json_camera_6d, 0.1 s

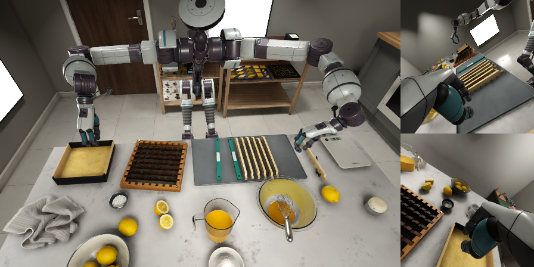R -479 28 1027, -1 72 69, -3 69 -72, 15, tips 21 40 153, 30 75 154, 6 76 155. L 496 66 1090, -15 74 66, 98 3 18, 15, tips 21 -40 153, 30 -76 155, 6 -75 154. Base. Camera 913, 0 -72 -70
{"right": {"position": [-0.479, 0.028, 1.027], "rotation": [0.999, 0.031, -0.018, -0.035, 0.693, -0.720], "gripper": 0.015, "thumb": [0.021, 0.040, 0.153], "index": [0.030, 0.075, 0.154], "middle": [0.006, 0.076, 0.155]}, "left": {"position": [0.496, 0.066, 1.090], "rotation": [-0.113, -0.673, 0.731, 0.983, 0.032, 0.182], "gripper": 0.015, "thumb": [0.021, -0.040, 0.153], "index": [0.030, -0.076, 0.155], "middle": [0.006, -0.075, 0.154]}, "base": [0.000, 0.000, 0.000]}

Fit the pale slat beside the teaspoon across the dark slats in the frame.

{"right": {"position": [-0.479, 0.028, 1.027], "rotation": [0.999, 0.032, -0.018, -0.035, 0.694, -0.720], "gripper": 0.014, "thumb": [0.021, 0.040, 0.153], "index": [0.030, 0.075, 0.154], "middle": [0.006, 0.076, 0.155]}, "left": {"position": [0.529, 0.075, 1.107], "rotation": [-0.111, -0.673, 0.731, 0.991, -0.016, 0.136], "gripper": 0.015, "thumb": [0.021, -0.041, 0.153], "index": [0.030, -0.075, 0.154], "middle": [0.006, -0.076, 0.154]}, "base": [0.000, 0.000, 0.000]}
